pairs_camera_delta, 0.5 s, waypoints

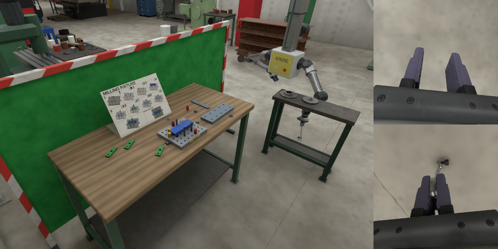R 1367 6 2666, -8 91 40, -58 -36 73, 7. L 1223 -604 3064, 47 87 -13, -79 35 -51, 36. Base. Camera 1739, -1 -82 -57

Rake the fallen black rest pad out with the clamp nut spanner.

R: position x=-21 y=-15 z=+22 rotation rx=+0.1 ry=+0.0 rz=+0.0 grip=-7 | L: rotation rx=+0.0 ry=+0.0 rz=+0.2 | base forward=+0 left=+0 turn_left=+0.0
